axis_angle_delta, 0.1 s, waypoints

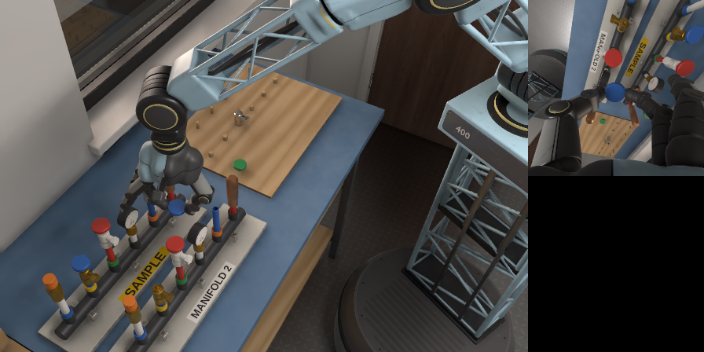R 752 -278 286, 2 -3 -100, 70 -72 3, 30, tips 0 -29 175, 30 95 176, 0 24 177, -30 95 176. Base. Camera 1024 362 1154, -40 -52 -75, -81 59 2

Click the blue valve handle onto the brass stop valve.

position: 5.8 4.3 -1.2; rotation: 0.03 -0.10 -0.99 2.6; gripper: 1.6; thumb: 0.0 2.8 -1.2; index: 0.0 0.0 0.0; middle: 0.0 -4.3 -2.2; ring: 0.0 0.1 0.0
base: 0.0 0.0 -0.1
